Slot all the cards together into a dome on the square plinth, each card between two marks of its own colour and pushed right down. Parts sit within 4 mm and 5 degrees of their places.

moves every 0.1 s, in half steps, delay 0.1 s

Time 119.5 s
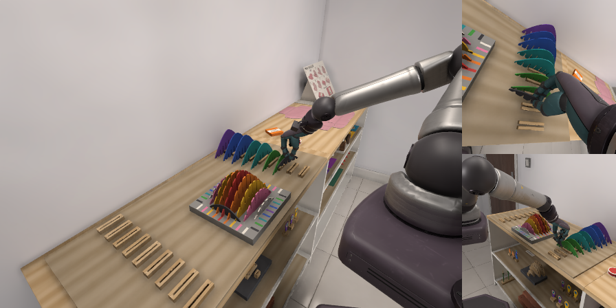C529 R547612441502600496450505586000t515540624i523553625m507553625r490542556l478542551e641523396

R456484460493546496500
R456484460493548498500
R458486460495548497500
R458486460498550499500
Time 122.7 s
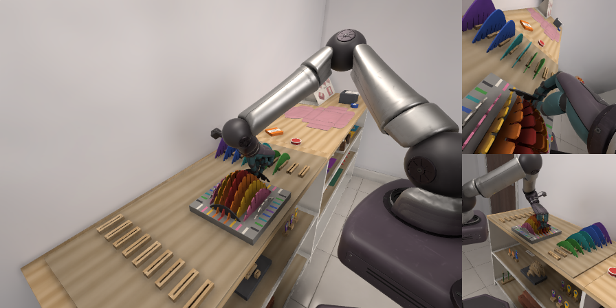C529 R516610413505600508560491579000t516540624i523553625m507553625r490542556l478542551e571518409

R502502501499498498500
R503508503497496497500i499493497r500501499
R503514503
R503518503
R502522501
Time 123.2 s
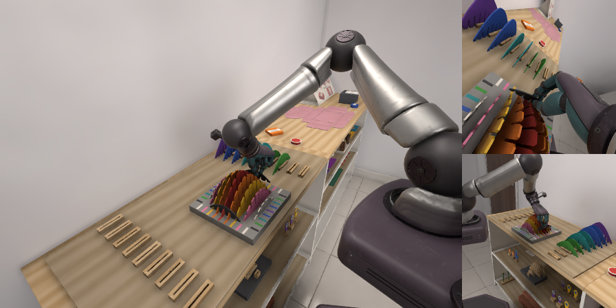C529 R516612413507600507559491580000t516540624i524553625m507553625r490543556l478542551e571519409

R502526499
R502522499
hold
R502506499
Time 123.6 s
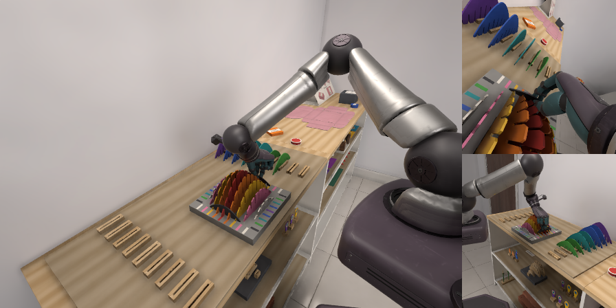C529 R516615413507600507559491580000t516540624i524553625m507553625r490543556l478542551e569521410

hold
hold
hold
R502498499t502512496i498494498m499494497
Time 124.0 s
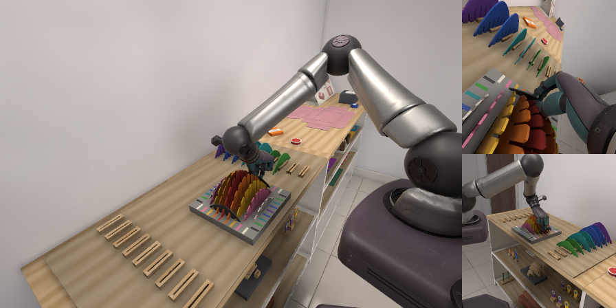C529 R516616413507600507559491580000t516540624i524553625m507553625r490543556l478542551e569521410

R502494499t500504499i499498499m500498499
R502486499t500499500i500501500m500501500e506498500
R502478499t500497500i500503500m500503500e508494500
R501470504499500502500t500495500i501505500m500505500
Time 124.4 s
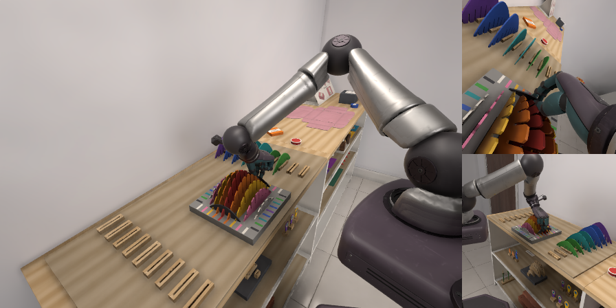C529 R516615414507600507559491580001t516538624i524554625m507555625r490543556l478542551e570520410

R499466513497502505500t500494500i500506500m500507500r500498504l500499504
R499474525492502508500i500505500m500505500r500499504l500499503
R497486534490502509500t500498500r500498507l501498506
R498500530490502509500m499500500l500499503
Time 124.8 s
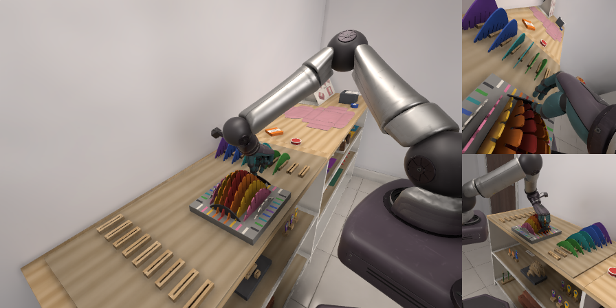C529 R515610416504600504560495580013t515533624i524560625m507561625r490541559l478541554e575518410

R498510521493502506500r500500504l500500503
R500518508r500500502l500500502e507518510
R501524502r500500502
R502528499r500500502
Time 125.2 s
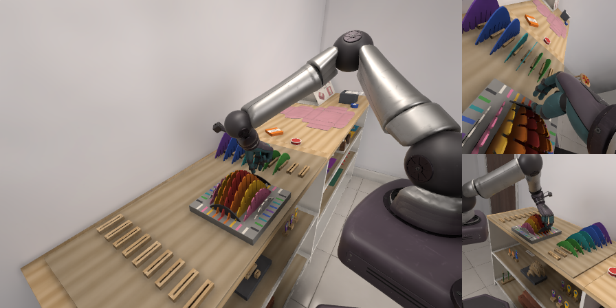C529 R515612419501600500561500580013t515533624i524561625m506561625r490541564l478540558e576520411

R501528498r500500502l501500501
R501524496t499496501
R501516496t499495501
Rt498493502
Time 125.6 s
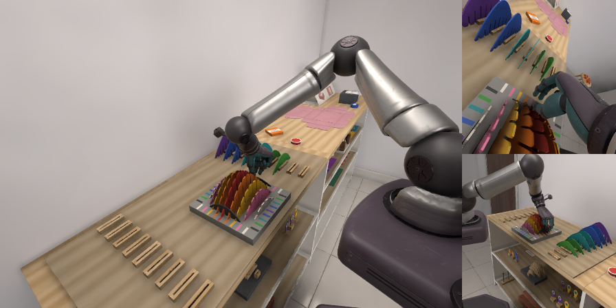C529 R515616420500600500561500579008t516538623i524561625m506561625r490541566l479540559e575522412

R499506496t498491502l500499501
Rt498490502
Rt498489502
Rt499488502
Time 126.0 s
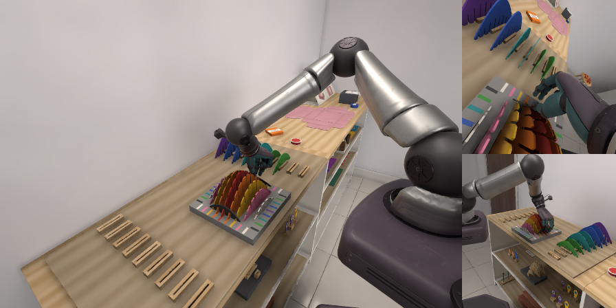C529 R515617420500600500561500579008t515538623i524561625m506561625r490541566l479539560e575522412

Rt499487502
Rt499486503
R501498498t499486503
R504496501t499486503
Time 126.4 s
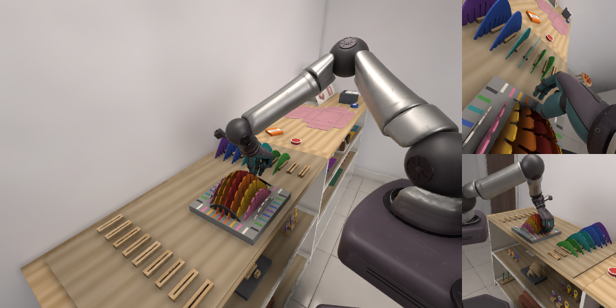C529 R515617420500600500561500579010t515536623i524561625m506561625r490541566l478539560e575522412

R504488501t499486502
R502480499t499487502
R499472496e510490497
R498470492t499491501
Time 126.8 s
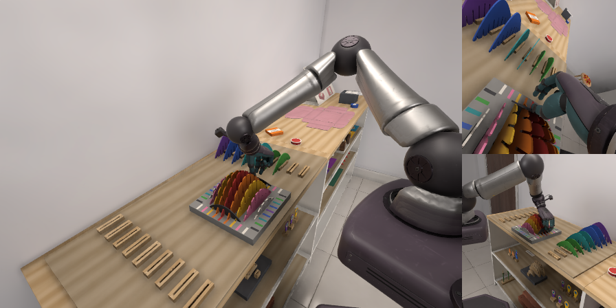C529 R516614421500600500561500579017t515529625i524561625m506561625r490541566l478539560e577521412

R494476487t499493501
R492482486t499495500
R492490488t499497500
Rt500506499
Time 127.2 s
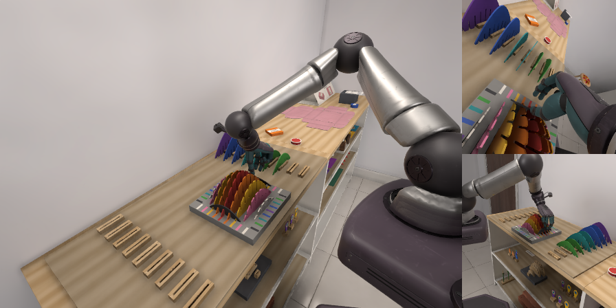C529 R514611419500600500561500580023t514523626i524561625m506561625r490541566l478539560e576519411

Rt501509499
hold
Rt501505499
hold
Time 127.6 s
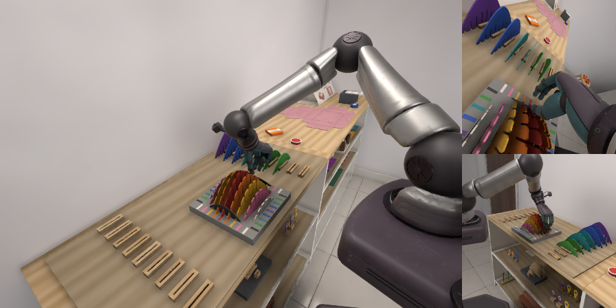C529 R514611419501600500561500580014t515532624i524561625m506561625r490541566l478539560e576519411

R501502498
R499506498
R499510496
R499510498
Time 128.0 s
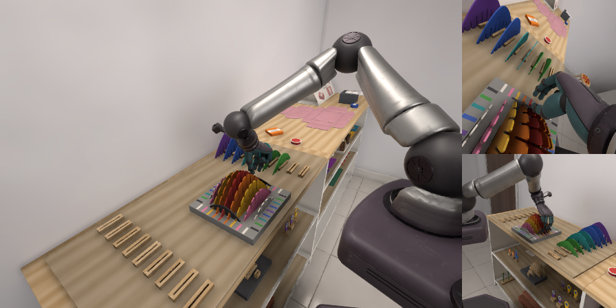C529 R514612419501600500561500580013t515533624i524561625m506561625r490541566l478539560e575520411

R502510499
R504510501
R505510503
R505510505
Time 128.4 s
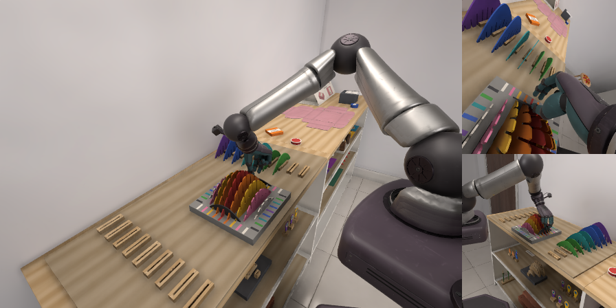C529 R514614419500600500561500580014t515532624i524561625m506561625r490541566l478539560e575520411

R505508505
Rt500501500
Rt500502500
R504506501500500500500
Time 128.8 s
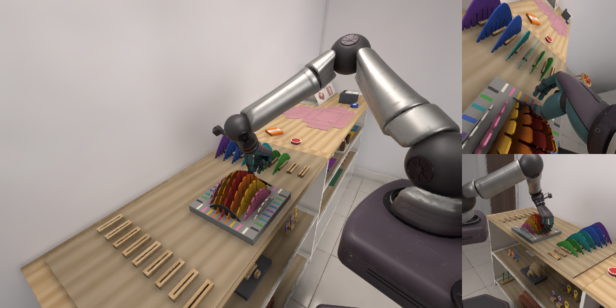C529 R514614419500600500561500580015t515531624i524561625m506561625r490541566l478539560e575521411

Rt500503500
Rt501504500
hold
R506510500
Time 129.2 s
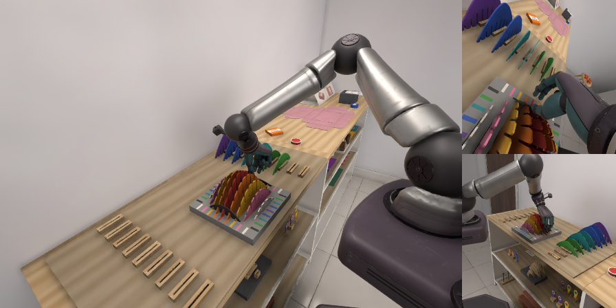C529 R514614419500600499560501580015t514531625i524561625m506561625r490541566l478539560e576521411

R507514502t501504499
R507518502t501505499
R509522502
R509524502t502506499
R509526502
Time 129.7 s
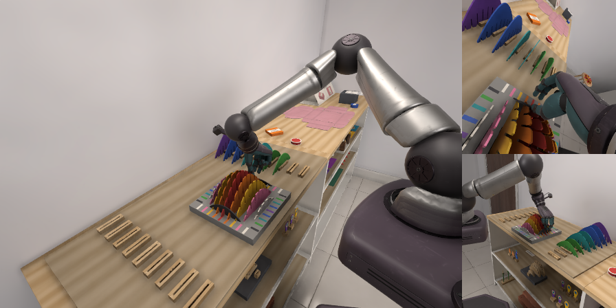C529 R514614420499600499560501580015t514531625i524561625m506561625r490541566l478539560e576521412

hold
Rt503507498
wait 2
Rt504507499
Rt504508499
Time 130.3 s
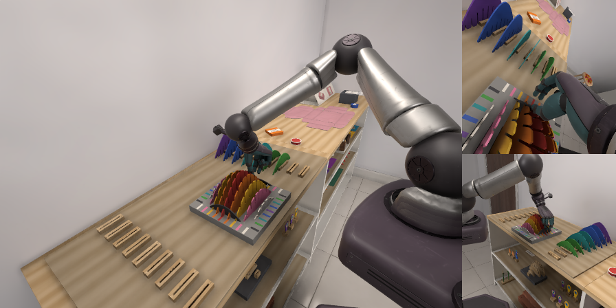C529 R514614419499600499561502580015t514531624i524561625m506561625r490541566l478539560e576521412

R509520502
R506512500e495510504
R506502498t504509499e497506503
R503496497
R503494495
R498494494
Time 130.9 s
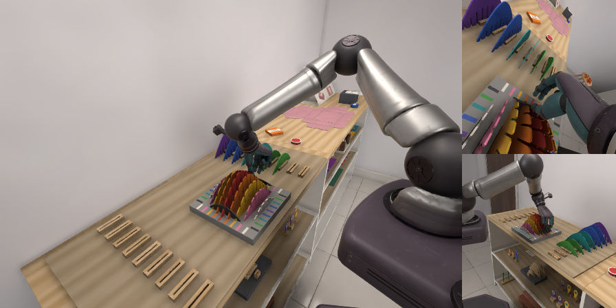C529 R514613419500600499561501579010t517536624i524561625m506561625r490541566l478539560e576521412

R497496490t500501499
Rt498495501
Rt497494501
Rt498495501
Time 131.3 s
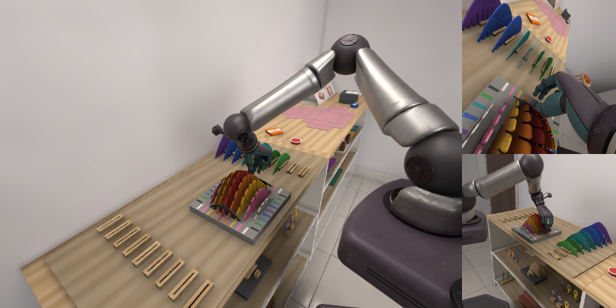C529 R513613418500600500561500580010t517536624i524561625m506561625r490541566l478539560e575521411

hold
hold
R501504496
R500508492
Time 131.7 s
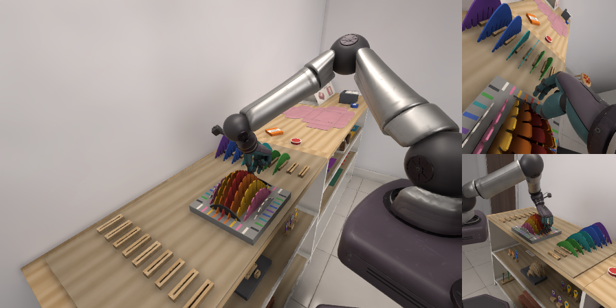C529 R513613418500600500561500580013t515533624i524561625m506561625r490541566l478539560e575521411

R502510493
R504508499
R505504503
R505502505t499500500
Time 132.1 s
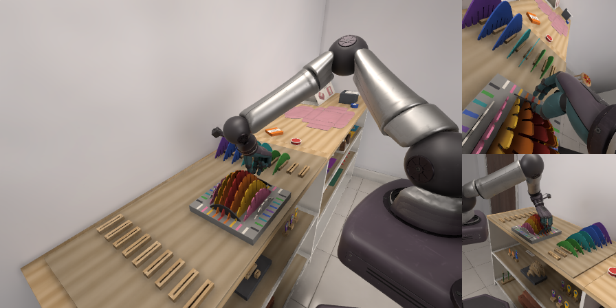C529 R513615418500600500560500580014t516532624i524561625m506561625r490541566l478539560e574521412

R507502504t499500500
R507504504
hold
R505504503
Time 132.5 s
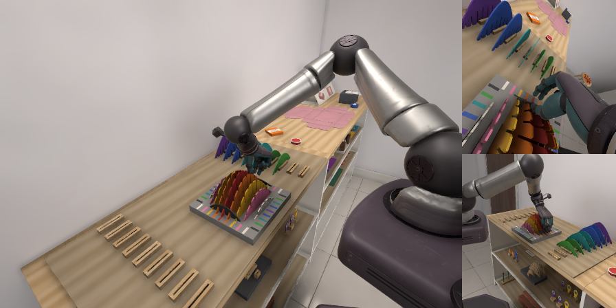C529 R514615418500600500560500580016t515530625i524561625m506561625r490541566l478539560e575521412

Rt499503499
hold
Rt499504499
hold
R504502499t499505499
R499502496
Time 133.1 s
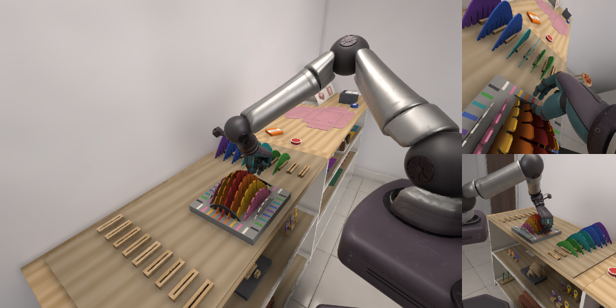C529 R514615418500600500560500580015t515531624i524561625m506561625r490541566l478539560e575521412

R496502495t499506499
R498506494
R501506498t499504500
R505506503
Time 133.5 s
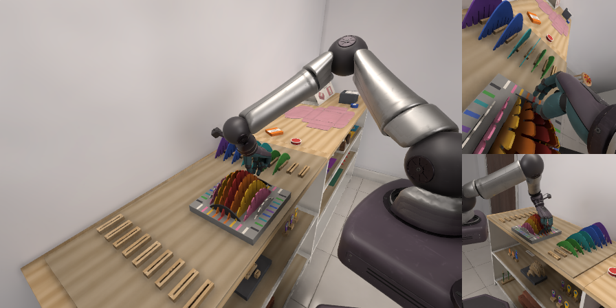C529 R513615417500600500560500580012t515534624i524561625m506561625r490541566l478539560e574521412

R508504506t499502500
R510504507
hold
Rt500504499
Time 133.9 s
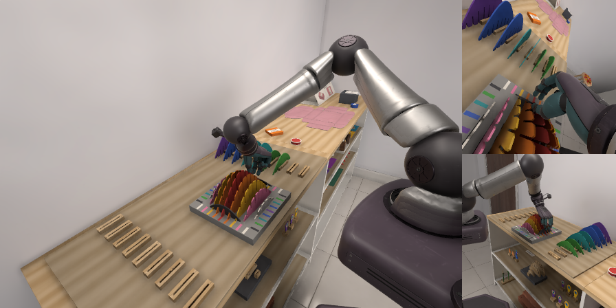C529 R513615418500600500560501580015t514531625i524561625m506561625r490541566l478539560e574521412

R507506504
hold
Rt501505499
Rt501506499
R507504502t501500499i500506500m500506500
R506494500t501489499i500515500m500516500e504502501
R507486502500500500500t501486499e508498500
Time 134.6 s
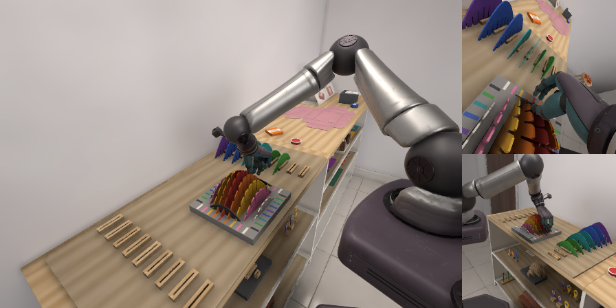C529 R514615419500600499561500580023t515528624i524566625m506567625r490541566l478539560e575521412

R511480511493500506500t501486499m500510500e532494502
R519482522487500512500t500493500e555494505
R528496534480500516500t500499500e575504510
R532512539476500519500e583516514
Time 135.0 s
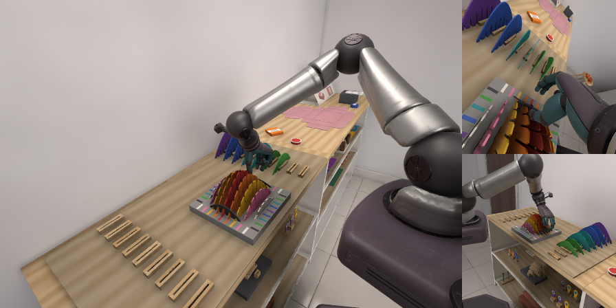C529 R516612422495600493560509579045t515516624i524576625m506576625r490541566l478539560e583521412

R531528535476500519500e577528516
R524538527478500519500
R514540515
R508538506493500506500
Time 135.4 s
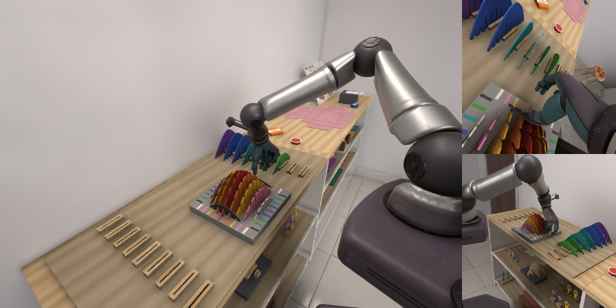C529 R520617426485597481559524577044t516517624i524576625m506577625r490541566l478539560e594525415

R502530499
R499522496
R499512496
R499506498
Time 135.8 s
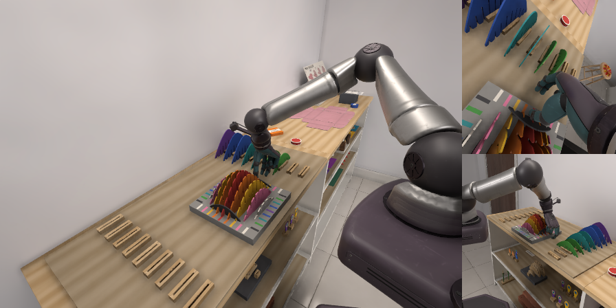C529 R520623426484597479558526577044t516517624i524576625m506577625r490541566l478539560e594528416

hold
hold
hold
R498500494
R497502490
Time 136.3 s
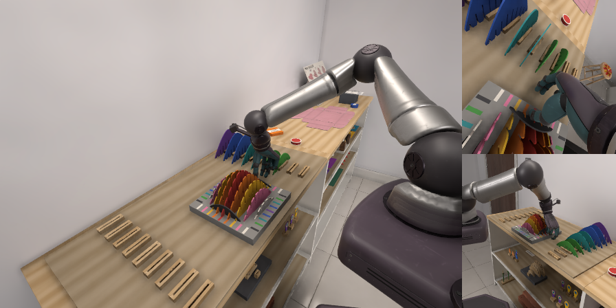C529 R519623426484597479558526577044t516517624i524576625m506577625r490541566l478539560e593528416

R495502489
R495500491
R495500491e495508504
R495500491t499498501
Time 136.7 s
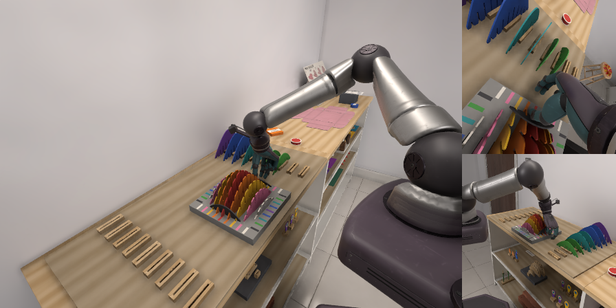C529 R519623425484597479558526577042t516519624i524576625m506577625r490541566l478539560e592528416

hold
Rt499497501
hold
Rt499496500
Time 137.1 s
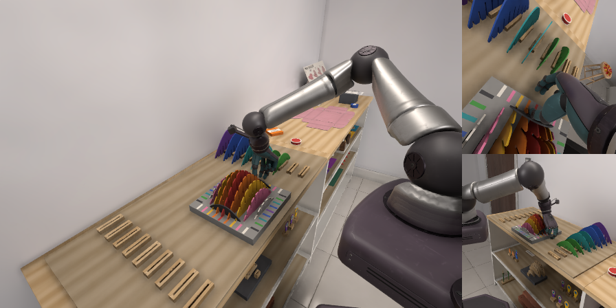C529 R518623424484597479558526577042t515520624i524576625m506577625r490541566l478539560e592529416

Rt499495500
hold
Rt499494500
R499498496
R498498494
R498498492t499494500
Rt499493500
hold
R499498496t499492501
R502496501t498491501
